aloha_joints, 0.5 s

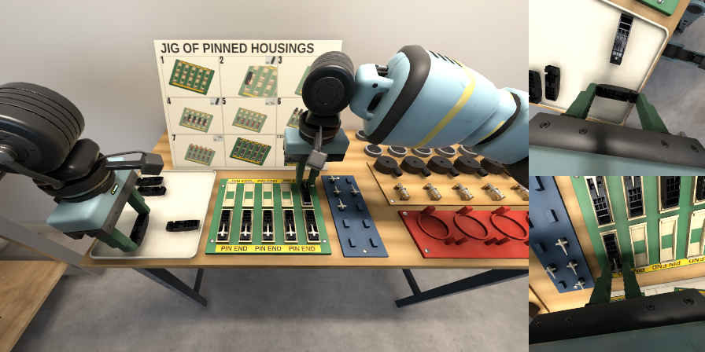R joints 129 27 -85 100 94 -96 -108, 515 -94 41, 0 0 -100, -1 100 0, 19. L joints 138 59 -92 132 -79 92 -10, 395 238 43, 0 0 -100, -99 -12 0, 64. Torso joints 262. Base. Head 0 48. Camera 236 0 355, 67 0 -74, 0 -100 0
[2.416, 1.038, -1.607, 2.312, -1.381, 1.608, -0.177, 0.58, 2.260, 0.471, -1.484, 1.738, 1.645, -1.679, -1.883, 0.17, 0.262, 0.000, 0.000, 0.000, 0.001, 0.830]

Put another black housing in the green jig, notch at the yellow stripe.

[2.398, 1.061, -1.610, 2.316, -1.406, 1.602, -0.368, 0.56, 2.261, 0.471, -1.483, 1.738, 1.646, -1.680, -1.882, 0.15, 0.262, 0.000, 0.000, 0.000, 0.000, 0.830]
